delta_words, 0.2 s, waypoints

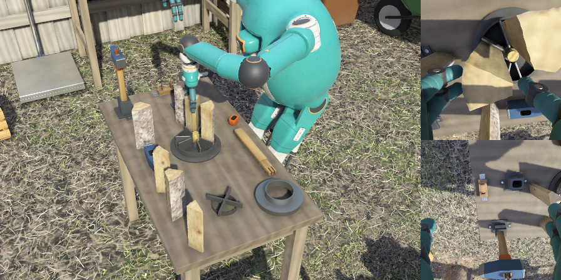R -157 767 1739, 0 100 -1, 40 -1 -91, 126, tips 0 -75 146, 12 74 147, -12 74 147. L -74 986 1424, 0 100 2, 14 2 -99, 63, tips 0 41 145, 12 -40 147, -12 -39 147. Base. Camera 1879, 0 63 77, 100 1 0

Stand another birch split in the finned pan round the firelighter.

L up 12t500501500i500500500m500500500 B500500500
